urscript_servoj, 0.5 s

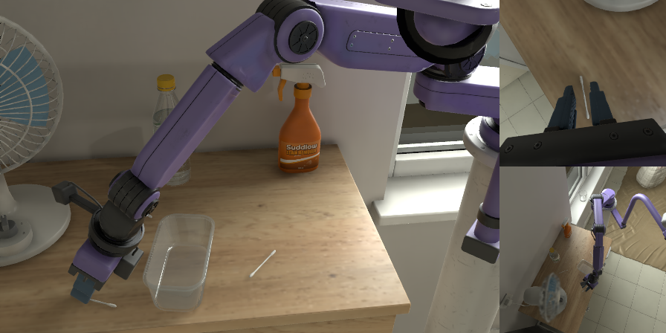R joints -24 -43 70 65 -40 31 -102, 411 541 35, 44 17 -88, 36 -93 0, 24. Camera -112 820 624, 51 -64 -57, -78 -62 0
servoj([-0.4127, -0.7516, 1.2151, 1.1367, -0.6971, 0.5487, -1.7841])
rq_move(190)

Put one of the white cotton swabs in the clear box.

servoj([-0.4192, -0.7456, 1.2680, 1.1086, -0.7266, 0.5283, -1.7500])
rq_move(255)
